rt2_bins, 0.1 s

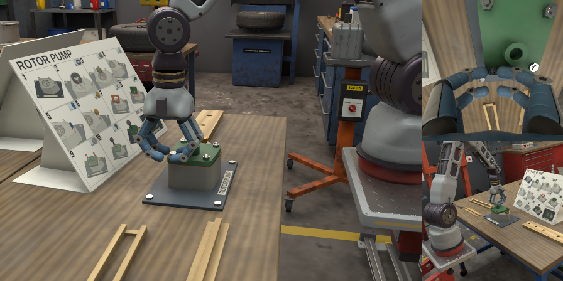R 771 168 78, 1 0 -100, -100 5 -1, 14, tips 19 -15 130, 18 15 130, -18 15 130, -18 -15 130. Base. Camera 554 924 405, 16 -92 -34, -98 -18 1

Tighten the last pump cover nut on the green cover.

0 128 128 128 128 128 127 243 128 127 128 128 128 128 128 128 128 128 128 128 128 128 128
